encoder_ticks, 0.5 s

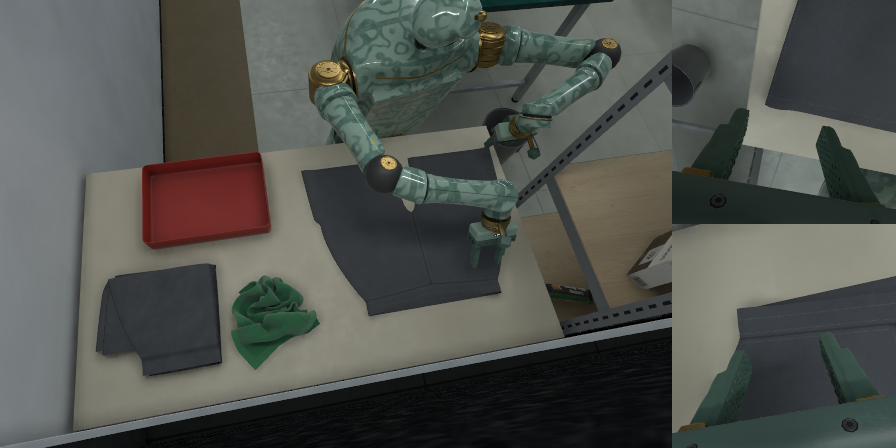R joints 113 0 -97 69 -143 95 -127, 680 22 102, 53 -9 -85, -16 -99 1, 58. L joints 123 62 -102 136 146 -113 101, 353 245 93, -23 4 -97, -17 -99 0, 58. Torso joints 173. Base. Camera 818 -529 1136, -33 18 -93, 35 94 6
3328,2051,943,2829,421,3133,599,58,3446,2754,888,3601,3705,765,3192,58,173,0,0,2048

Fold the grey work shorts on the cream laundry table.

3276,1925,880,2643,398,3008,651,48,3383,2772,871,3602,3631,788,3164,48,173,0,0,2048
